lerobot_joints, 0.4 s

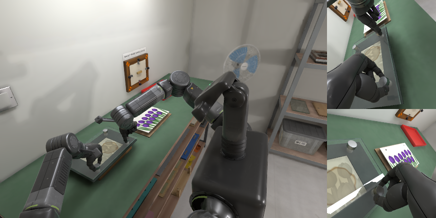R joints 124 14 -112 92 87 -100 130, 535 -96 76, 0 0 -100, 51 -86 0, 9, tips 16 30 124, 15 64 125, 6 44 69, -10 40 61, -21 40 56. L joints 103 42 -86 91 110 -64 -27, 532 104 76, 0 0 -100, -26 96 0, 9, tips 15 -30 124, 15 -64 125, 6 -44 69, -10 -40 60, -21 -39 55. Torso joints 196. Base. Camera 45 435 652, 41 -76 -50, -88 -47 1
{"right_j1.pos": 123.7, "right_j2.pos": 14.0, "right_j3.pos": -111.7, "right_j4.pos": 91.7, "right_j5.pos": 86.6, "right_j6.pos": -99.5, "right_j7.pos": 130.4, "right_grip.pos": 9, "right_thumb_x.pos": 15.7, "right_thumb_y.pos": 29.8, "right_thumb_z.pos": 123.9, "right_index_x.pos": 15.1, "right_index_y.pos": 63.7, "right_index_z.pos": 125.1, "right_middle_x.pos": 6.4, "right_middle_y.pos": 43.7, "right_middle_z.pos": 69.4, "right_ring_x.pos": -9.5, "right_ring_y.pos": 39.8, "right_ring_z.pos": 61.5, "right_little_x.pos": -20.8, "right_little_y.pos": 39.5, "right_little_z.pos": 55.7, "left_j1.pos": 103.3, "left_j2.pos": 41.5, "left_j3.pos": -85.8, "left_j4.pos": 91.3, "left_j5.pos": 109.8, "left_j6.pos": -64.0, "left_j7.pos": -27.2, "left_grip.pos": 9, "left_thumb_x.pos": 14.7, "left_thumb_y.pos": -30.3, "left_thumb_z.pos": 123.9, "left_index_x.pos": 15.2, "left_index_y.pos": -63.6, "left_index_z.pos": 124.9, "left_middle_x.pos": 6.5, "left_middle_y.pos": -44.1, "left_middle_z.pos": 68.5, "left_ring_x.pos": -9.5, "left_ring_y.pos": -40.5, "left_ring_z.pos": 60.4, "left_little_x.pos": -20.9, "left_little_y.pos": -39.2, "left_little_z.pos": 54.5, "t1.pos": 195.9, "forward.pos": 0.0, "left.pos": 0.0, "turn_left.pos": 0.0}

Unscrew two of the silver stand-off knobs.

{"right_j1.pos": 125.4, "right_j2.pos": 27.1, "right_j3.pos": -111.1, "right_j4.pos": 106.7, "right_j5.pos": 73.4, "right_j6.pos": -78.9, "right_j7.pos": 98.6, "right_grip.pos": 0, "right_thumb_x.pos": 16.5, "right_thumb_y.pos": 43.2, "right_thumb_z.pos": 120.2, "right_index_x.pos": 17.5, "right_index_y.pos": 48.5, "right_index_z.pos": 120.4, "right_middle_x.pos": 6.5, "right_middle_y.pos": 43.8, "right_middle_z.pos": 65.0, "right_ring_x.pos": -9.5, "right_ring_y.pos": 39.8, "right_ring_z.pos": 58.5, "right_little_x.pos": -20.7, "right_little_y.pos": 40.0, "right_little_z.pos": 52.7, "left_j1.pos": 114.7, "left_j2.pos": 42.9, "left_j3.pos": -99.2, "left_j4.pos": 106.8, "left_j5.pos": 81.0, "left_j6.pos": -57.7, "left_j7.pos": 36.6, "left_grip.pos": 0, "left_thumb_x.pos": 15.9, "left_thumb_y.pos": -43.9, "left_thumb_z.pos": 120.1, "left_index_x.pos": 17.1, "left_index_y.pos": -49.6, "left_index_z.pos": 120.4, "left_middle_x.pos": 6.5, "left_middle_y.pos": -44.2, "left_middle_z.pos": 64.1, "left_ring_x.pos": -9.5, "left_ring_y.pos": -41.0, "left_ring_z.pos": 57.8, "left_little_x.pos": -21.0, "left_little_y.pos": -40.3, "left_little_z.pos": 52.3, "t1.pos": 195.8, "forward.pos": 0.0, "left.pos": 0.0, "turn_left.pos": 0.0}
